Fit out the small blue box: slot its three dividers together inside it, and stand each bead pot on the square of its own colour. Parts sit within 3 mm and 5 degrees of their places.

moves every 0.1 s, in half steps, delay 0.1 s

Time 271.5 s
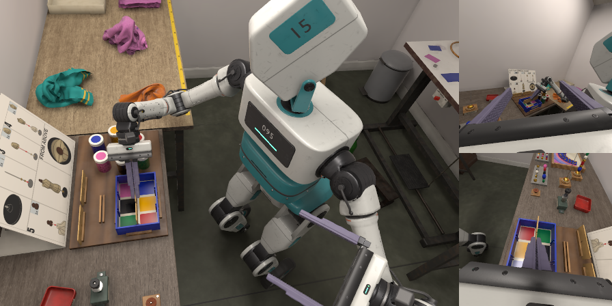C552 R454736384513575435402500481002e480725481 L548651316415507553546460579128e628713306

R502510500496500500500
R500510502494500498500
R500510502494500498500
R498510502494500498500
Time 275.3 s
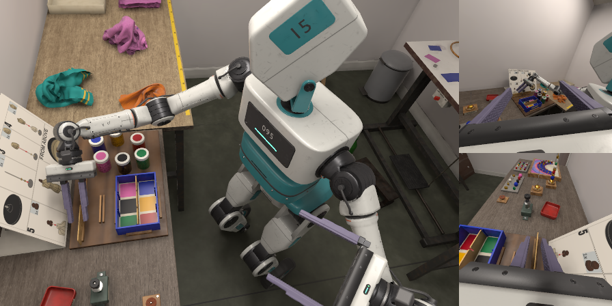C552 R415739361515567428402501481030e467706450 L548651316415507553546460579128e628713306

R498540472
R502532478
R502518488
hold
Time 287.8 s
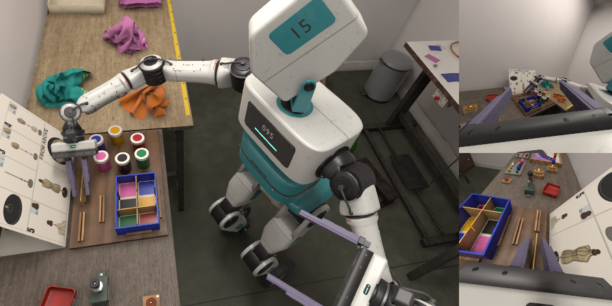C552 R409746389514570430402501481030e460686479 L548651316415507553546460579128e628713306

hold
R500500500500500500470
hold
R500500500
hold
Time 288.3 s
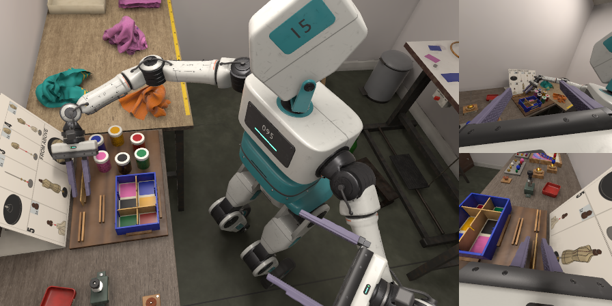C552 R409746389514570430402500481011e460686480 L548651316415507553546460579128e628713306

R502502500500500500500
hold
R500494500
R500474500
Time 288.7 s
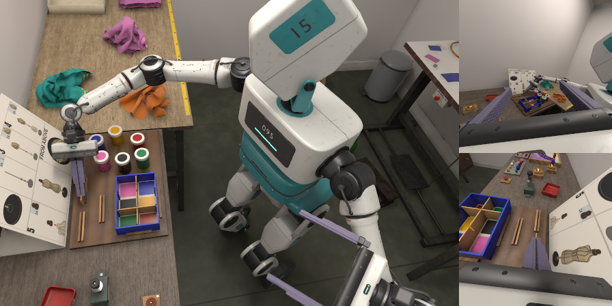C552 R409746389513570430402500481002e460686480 L548651316415507553546460579128e628713306

R500448500
R502422500
R506414502500504500500
R514436500500512500500
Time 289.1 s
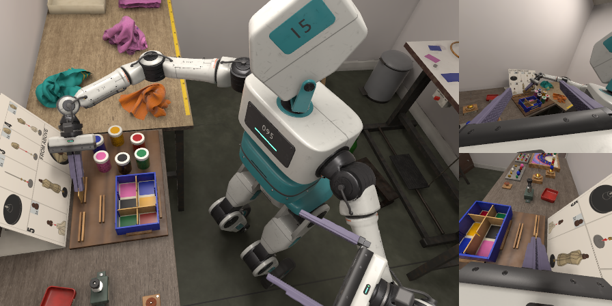C552 R410732389513570430402500482002e460679483 L548651316415507553546460579128e628713306

R520464500502522500500
R520484500502530498500e516476556
R518494500500534498500
R520500500500536498500
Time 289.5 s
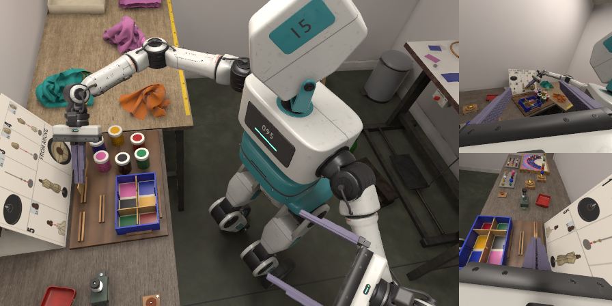C552 R414725389500571430400500501002e463674495 L548651316415507553546460579128e628713306

R522502500502536498500
R524502500502536496500
R526500500502536496500
R526502502502536498500
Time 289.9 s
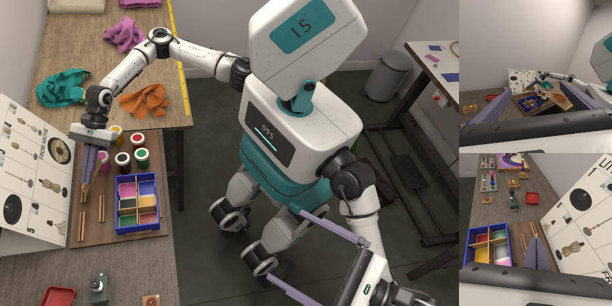C552 R419726389482572433404502528002e466671501 L548651316415507553546460579128e628713306

R526502502502536498500
R526502502502536498500
R524502502502536498500
R524502504502536498500e492492482
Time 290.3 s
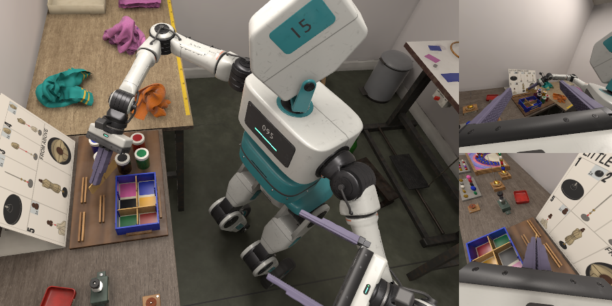C552 R425726389465573441415502553002e466669501 L548651316415507553546460579128e628713306

R524502504502536498500e490488476
R526502504502538498500
R526502504502538498500
R526500504502536498500
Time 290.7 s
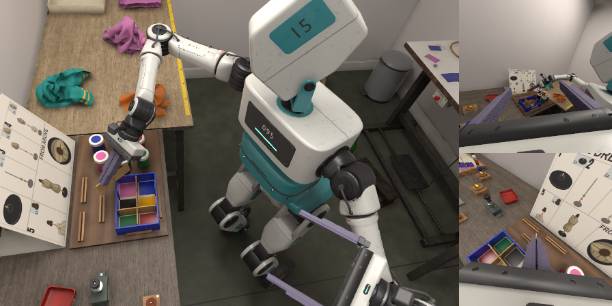C552 R430726390451574454433502574002e463668495 L548652316415507553546460579128e628713306

R528502506502536498500
R530502506502536498500
R528504506502536498500
R528504506502536498500
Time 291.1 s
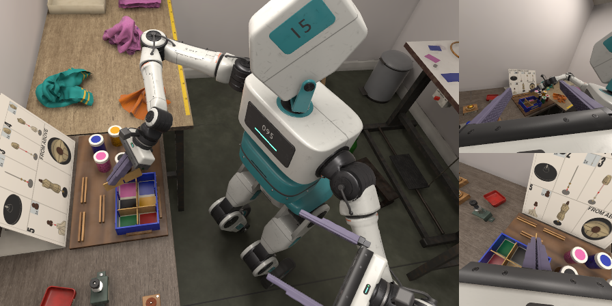C552 R437726391442575470455501590002e460667483 L548651316415507553546460579128e628713306

R524502506502536498500
R518502504502532498500
R514508504502524500500
R512522502e498506474
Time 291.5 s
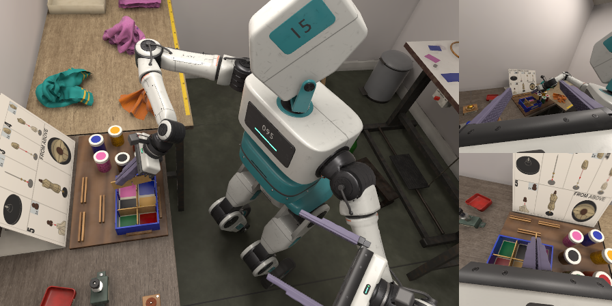C552 R442727392437576486479501598002e458667471 L548651316415507553546460579128e628713306

R512530500500502500500e500504486
R506518500e500504496
R502504500
hold
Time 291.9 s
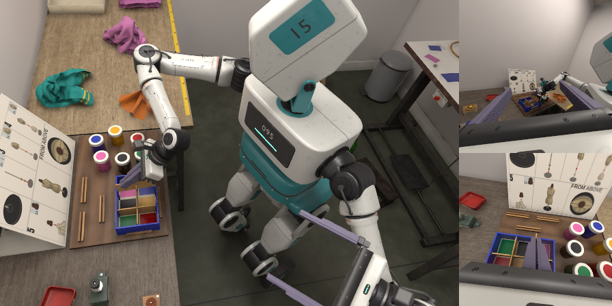C552 R443731392436576488482501598002e458668469 L548651316415507553546460579128e628713306

hold
R500502500
R498506500
R498510500
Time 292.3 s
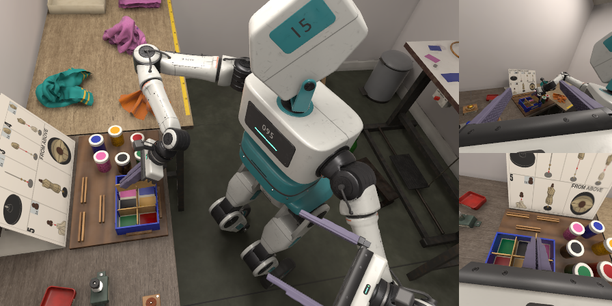C552 R443732392436576488482501598002e458669469 L548651316415507553546460579128e628713306

R498510502
R498510500
R498512500
R496512498
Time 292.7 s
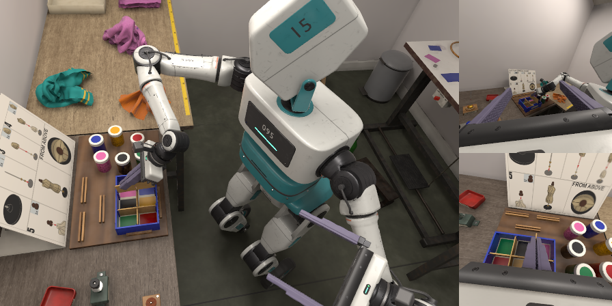C552 R443735393436576488482500598002e458670469 L548651316415507553546460579128e628713306

R496510498
R498508500
R500508502500500502500
R502508502498500506500
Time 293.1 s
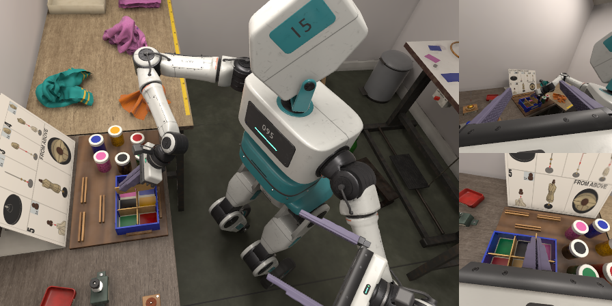C552 R442736392436576488482501598002e458671469 L548651316415507553546460579128e628713306

R504510500498500510500
R504508500498500510500
R504510500498500510500
R502510500
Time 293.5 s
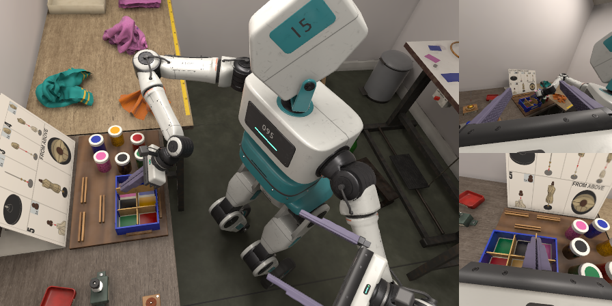C552 R443738393430570487482501598002e458673467 L548651316415507553546460579128e628713306

R502512500
R500514500
R500514500
R500512500
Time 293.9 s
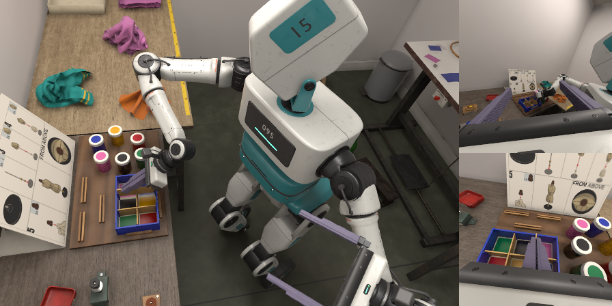C552 R443740393430570486482501598002e458674467 L548651316415507553546460579128e628713306

R502516500
R500516500
R500514500
R500512500
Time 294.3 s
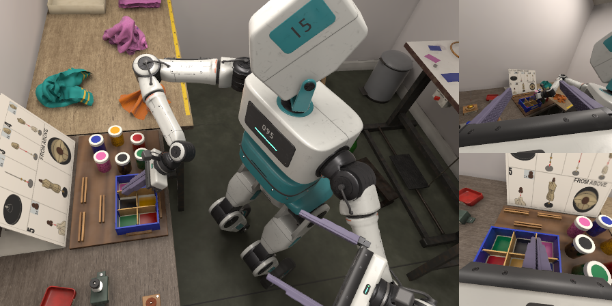C552 R443743393430570486482501598002e458676467 L548651316415507553546460579128e628713306

R500512500
R500510500
R500506500
hold
